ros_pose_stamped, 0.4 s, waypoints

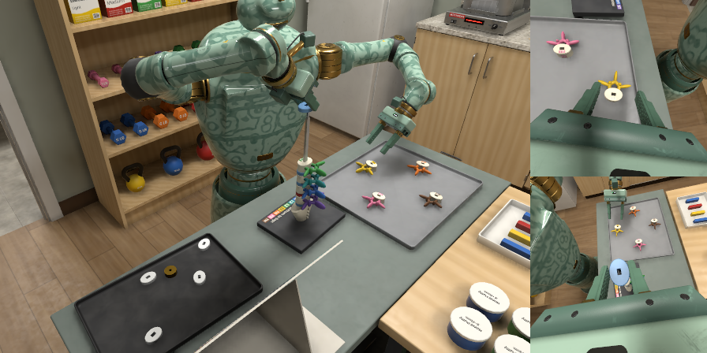R 510 -47 1120, -26 64 -73, 92 39 1, 33. L 367 307 841, 3 -68 -74, -100 -4 -1, 61. Base. Camera 1227 -463 1503, -75 32 -58, 40 91 -1
right_pose: {position: {x: 0.5097, y: -0.0468, z: 1.1198}, orientation: {x: -0.512, y: -0.776, z: -0.209, w: 0.304}}
right_gripper: {position: 0.0327}
left_pose: {position: {x: 0.3670, y: 0.3070, z: 0.8407}, orientation: {x: 0.670, y: -0.647, z: 0.265, w: 0.250}}
left_gripper: {position: 0.0611}
base: {forward: 0.0000, left: 0.0000, turn_left: 0.000}

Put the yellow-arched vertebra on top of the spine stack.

right_pose: {position: {x: 0.5058, y: -0.0407, z: 1.1098}, orientation: {x: -0.513, y: -0.775, z: -0.210, w: 0.305}}
right_gripper: {position: 0.0229}
left_pose: {position: {x: 0.3662, y: 0.3073, z: 0.8410}, orientation: {x: 0.670, y: -0.647, z: 0.265, w: 0.249}}
base: {forward: 0.0001, left: 0.0001, turn_left: 0.000}
